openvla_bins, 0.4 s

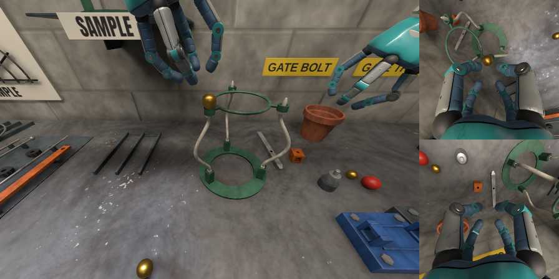R 287 -89 294, -27 63 73, -63 -69 36, 34, tips 0 -24 123, 23 0 123, 0 24 123, -24 0 123. L -25 -106 212, 31 66 68, -1 72 -70, 39, tips 0 26 122, 25 0 123, 0 -27 123, -26 0 123. Base. Head 3 37. Camera 330, 0 -80 -60

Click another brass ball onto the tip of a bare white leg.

156 158 146 108 109 77 76 128 127 128 129 128 128 128 129 128 127 128 128 72 131 119 107 150 81 87 128 129 128 129 128 128 128 128 128 127 128 128 128 128 128 128 128
